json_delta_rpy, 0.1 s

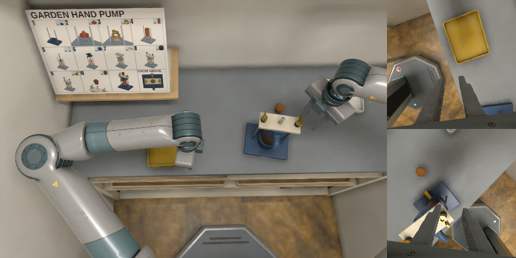R 551 -213 1052, -1 0 -100, -84 -54 1, 44. L 451 179 1009, 0 0 -100, 98 -18 0, 31. Base. Camera 208 165 1916, 35 -1 -94, -2 -100 0

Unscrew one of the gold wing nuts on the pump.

{"right": {"position": {"x": -11.3, "y": 9.2, "z": 0.1}, "rotation": {"roll": -0.1, "pitch": 0.1, "yaw": -2.8}}, "left": {"position": {"x": 0.1, "y": 0.5, "z": -0.2}}}
